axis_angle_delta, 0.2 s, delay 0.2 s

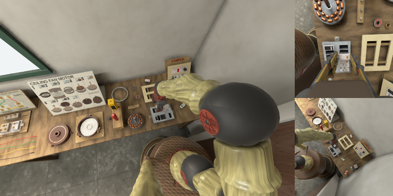R 341 248 104, 1 -1 -100, 83 56 0, 43. Camera 30 216 912, 40 15 -91, 35 -94 0

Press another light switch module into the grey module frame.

position: -0.2 0.1 -0.7; rotation: 0.29 0.46 -0.84 0.6; gripper: 3.4
